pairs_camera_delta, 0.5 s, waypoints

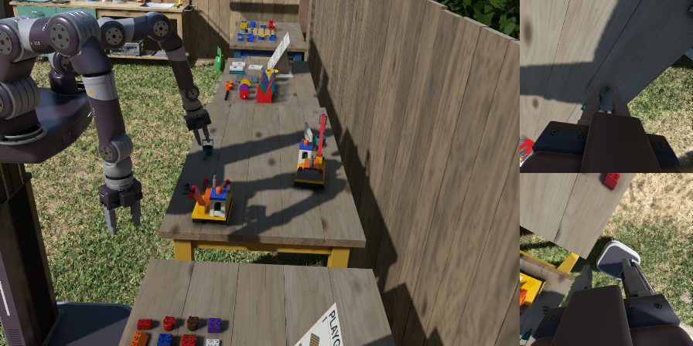R -357 136 1218, -4 88 47, -75 28 -60, 56. L -232 -134 1897, 18 81 57, -92 35 -21, 26. Base. Camera 1677, 4 -89 -46

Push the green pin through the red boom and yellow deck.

R: position x=+0 y=+0 z=+0 grip=-1 | L: position x=-1 y=-7 z=+52 rotation rx=-5.7 ry=+1.0 rz=+12.2 | base forward=+0 left=+0 turn_left=+0.0
